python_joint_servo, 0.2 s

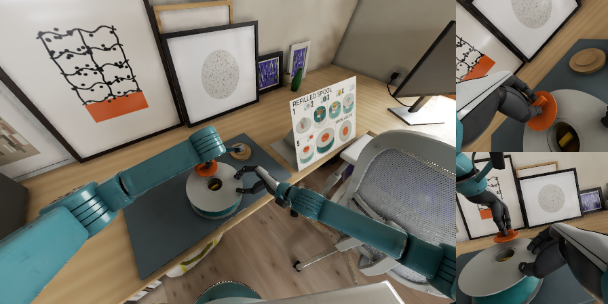R joints 16 47 -46 113 7 -13 91, 444 -89 89, 16 83 -54, 98 -5 21, 33, tips 18 23 124, 21 71 126, 5 71 125. L joints 62 8 -69 94 16 -104 83, 519 20 125, 1 0 -100, -95 -32 -1, 7, tips 16 -34 124, 20 -56 125, 1 -55 124. Torso joints 309. Base. Camera 145 -10 584, 67 -9 -74, -13 -99 0
right.servo_j([0.281, 0.819, -0.807, 1.981, 0.126, -0.233, 1.591])
right.gripper.move(0.033)
right.move_thumb(0.018, 0.023, 0.124)
right.move_index(0.021, 0.071, 0.126)
right.move_middle(0.005, 0.071, 0.125)
left.servo_j([1.080, 0.146, -1.197, 1.645, 0.287, -1.807, 1.452])
left.gripper.move(0.007)
left.move_thumb(0.016, -0.034, 0.124)
left.move_index(0.020, -0.056, 0.125)
left.move_middle(0.001, -0.055, 0.124)
torso.move(0.309)
base.move(0.000, 0.000, 0.000)

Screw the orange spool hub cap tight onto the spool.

right.servo_j([0.281, 0.813, -0.811, 1.972, 0.123, -0.236, 1.588])
right.gripper.move(0.034)
right.move_thumb(0.014, 0.021, 0.125)
right.move_middle(0.004, 0.071, 0.125)
left.servo_j([1.044, 0.139, -1.239, 1.764, 0.277, -1.866, 1.472])
left.gripper.move(0.000)
left.move_thumb(0.021, -0.072, 0.103)
left.move_index(0.020, -0.032, 0.112)
left.move_middle(0.004, -0.042, 0.117)
torso.move(0.308)
